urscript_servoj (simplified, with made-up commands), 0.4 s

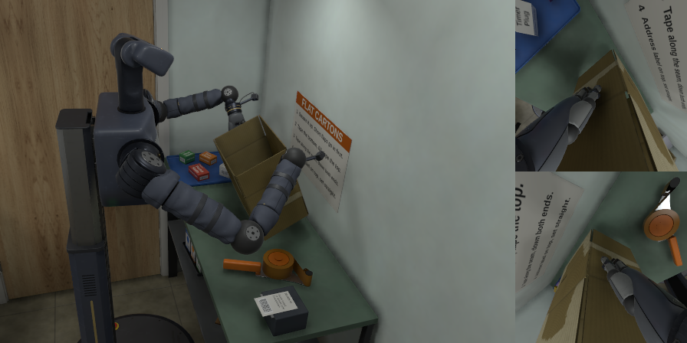R joints 58 20 -50 91 83 -77 136, 539 74 320, -10 98 -14, 13 -13 -98, 30, tips 55 104 74, 27 143 97, 5 155 100, -17 146 96, -39 121 88. L joints 17 62 -3 101 104 -85 111, 483 296 308, 14 -98 -14, -12 -16 98, 29, tips 55 -104 74, 27 -143 97, 4 -154 101, -17 -144 98, -39 -120 89. Torso joints 770. Base. Camera 75 -1348 1153, 23 84 -50, 97 -22 8
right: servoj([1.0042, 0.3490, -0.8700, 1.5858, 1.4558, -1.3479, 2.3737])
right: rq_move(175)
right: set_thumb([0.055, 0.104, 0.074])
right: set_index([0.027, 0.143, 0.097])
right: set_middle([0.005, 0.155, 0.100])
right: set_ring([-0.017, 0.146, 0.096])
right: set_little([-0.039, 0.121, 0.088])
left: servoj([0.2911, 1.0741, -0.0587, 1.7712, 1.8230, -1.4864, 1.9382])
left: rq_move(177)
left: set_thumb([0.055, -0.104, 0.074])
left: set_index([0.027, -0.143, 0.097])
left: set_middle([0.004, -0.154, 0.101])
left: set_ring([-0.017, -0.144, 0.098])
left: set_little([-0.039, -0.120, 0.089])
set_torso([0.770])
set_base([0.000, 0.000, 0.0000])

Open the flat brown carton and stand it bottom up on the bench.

right: servoj([1.0818, 0.2137, -0.8588, 1.1799, 1.6214, -1.4883, 2.3006])
right: rq_move(217)
right: set_thumb([0.056, 0.105, 0.074])
right: set_index([0.027, 0.143, 0.096])
right: set_middle([0.004, 0.144, 0.111])
right: set_ring([-0.017, 0.139, 0.103])
right: set_little([-0.040, 0.123, 0.085])
left: servoj([0.6333, 0.9297, -0.3223, 1.4640, 1.8332, -1.7142, 2.0649])
left: rq_move(217)
left: set_index([0.027, -0.138, 0.102])
left: set_middle([0.004, -0.145, 0.110])
left: set_ring([-0.017, -0.145, 0.097])
left: set_little([-0.040, -0.123, 0.085])
set_base([0.000, 0.000, -0.0003])
